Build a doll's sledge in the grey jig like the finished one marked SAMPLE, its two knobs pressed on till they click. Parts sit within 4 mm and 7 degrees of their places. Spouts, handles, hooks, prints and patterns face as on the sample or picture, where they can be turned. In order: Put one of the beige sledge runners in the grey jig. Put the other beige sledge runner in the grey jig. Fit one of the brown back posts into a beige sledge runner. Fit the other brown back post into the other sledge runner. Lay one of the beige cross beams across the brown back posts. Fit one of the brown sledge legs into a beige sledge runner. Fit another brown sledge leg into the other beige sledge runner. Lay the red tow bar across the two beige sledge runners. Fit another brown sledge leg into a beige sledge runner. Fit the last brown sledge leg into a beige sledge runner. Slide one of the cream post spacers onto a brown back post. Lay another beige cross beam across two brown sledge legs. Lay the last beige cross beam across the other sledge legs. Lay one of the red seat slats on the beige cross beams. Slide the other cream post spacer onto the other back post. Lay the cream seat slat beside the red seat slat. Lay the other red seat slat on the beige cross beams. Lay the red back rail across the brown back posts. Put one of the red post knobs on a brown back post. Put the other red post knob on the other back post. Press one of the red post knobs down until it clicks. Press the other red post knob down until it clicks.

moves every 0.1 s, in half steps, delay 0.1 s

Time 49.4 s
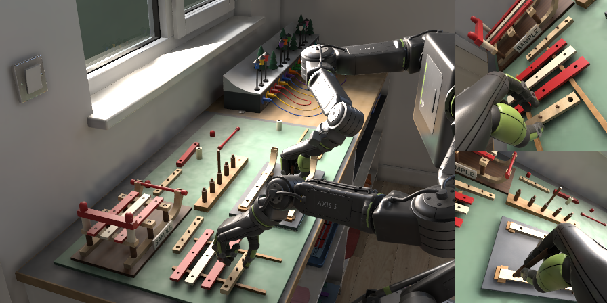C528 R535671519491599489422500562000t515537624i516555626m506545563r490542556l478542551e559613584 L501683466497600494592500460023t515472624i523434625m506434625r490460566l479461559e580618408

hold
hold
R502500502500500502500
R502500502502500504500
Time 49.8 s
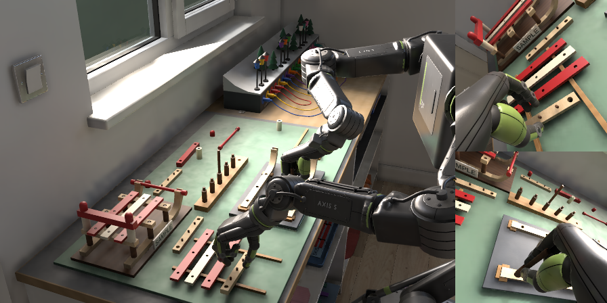C528 R535672519491599488421500562000t515537624i516555626m506545563r490542556l478542551e559614584 L501683466497600494592500460023t515472624i523434625m506434625r490460566l479461559e580618408

R502500502502500504500e500508496
R502500502500500504500e502518496
R502502502500500504500e502520500
R502502502500500504500e502516498
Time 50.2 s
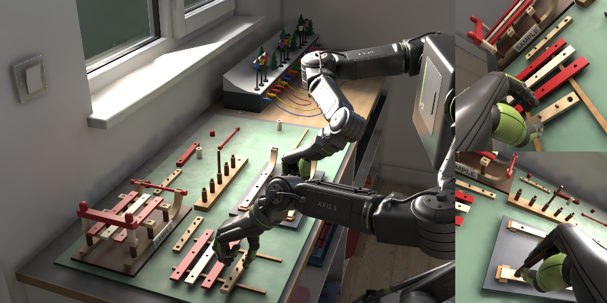C528 R535672519488599489421497562000t515537624i516555626m506545563r490542556l478542551e559616584 L501683466497600494592500460023t515472624i523434625m506434625r490460566l479461559e580619408

R504504502e502514496
R502502502500500502500
R502506502
R502506502
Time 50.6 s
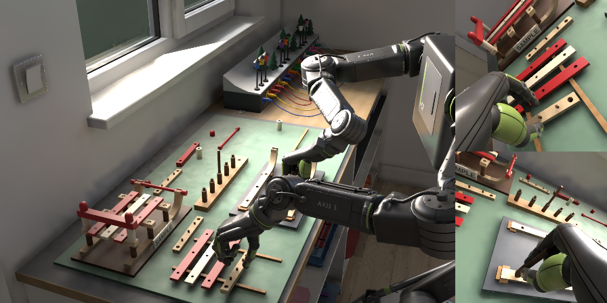C528 R535674520487599490421496562000t515537624i516555626m506545563r490542556l478542551e559619584 L501683466497600494592500460023t515472624i523434625m506434625r490460566l479461559e580619408

hold
hold
R502506502
R502508502
R504510502
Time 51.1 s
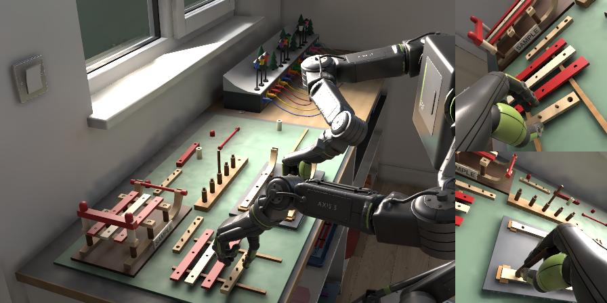C528 R535674520486599490421496562000t515538624i516555626m506545563r490542556l478542551e559619584 L501683466497600494592500460023t515472624i523434625m506434625r490460566l479461559e580619408

R504512504500500502500
R504514504
R502516502
R502518502e502516500
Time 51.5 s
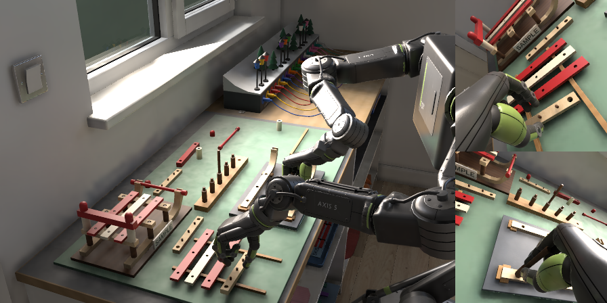C528 R535676520485598489421495562000t515538624i516555626m506545563r490542556l478542551e560620584 L501683466497600494592500460023t515472624i523434625m506434625r490460566l479461559e580619408

R502518504500500498500e504524500
hold
hold
hold
